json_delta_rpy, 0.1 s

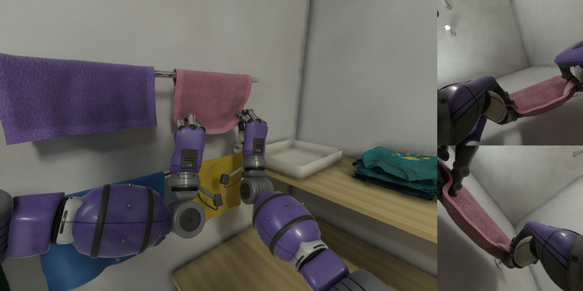R 742 -66 1332, 87 24 43, -36 -28 89, 0, tips 15 39 126, 23 50 126, 8 51 126, -10 43 56. L 633 72 1332, 87 23 43, 36 28 -89, 0, tips 15 -36 126, 24 -50 126, 8 -49 126, -10 -43 55. Base. Head 0 15. Camera 167 0 1396, 97 0 -26, 0 -100 0

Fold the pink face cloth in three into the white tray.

{"right": {"position": {"x": -5.6, "y": -4.6, "z": 8.7}, "rotation": {"roll": -1.0, "pitch": 1.1, "yaw": 0.0}}, "left": {"position": {"x": -5.7, "y": -3.9, "z": 8.0}, "rotation": {"roll": -1.4, "pitch": 1.3, "yaw": 0.0}}}
